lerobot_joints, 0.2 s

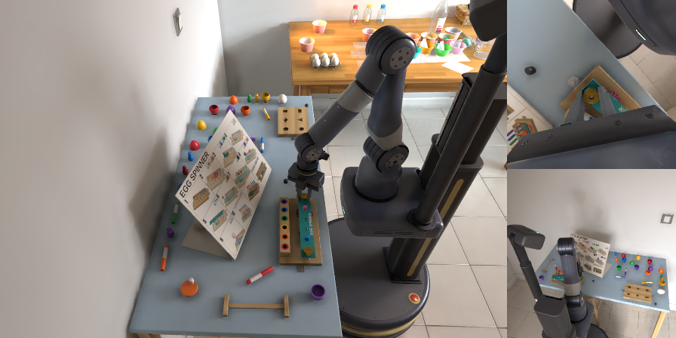R joints -18 16 122 0 41 137, 321 86 54, 0 0 -100, -87 49 0, 27. Torso joints 417. Base. Camera 407 874 957, 8 -71 -70, -100 -6 -5
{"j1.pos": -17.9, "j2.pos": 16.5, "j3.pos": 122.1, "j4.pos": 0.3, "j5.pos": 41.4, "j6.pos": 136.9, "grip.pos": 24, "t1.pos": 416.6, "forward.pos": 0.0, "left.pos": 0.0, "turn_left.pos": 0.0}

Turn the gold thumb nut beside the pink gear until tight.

{"j1.pos": -17.9, "j2.pos": 16.4, "j3.pos": 122.2, "j4.pos": 0.2, "j5.pos": 41.2, "j6.pos": 164.5, "grip.pos": 33, "t1.pos": 416.6, "forward.pos": 0.0, "left.pos": -0.1, "turn_left.pos": 0.0}
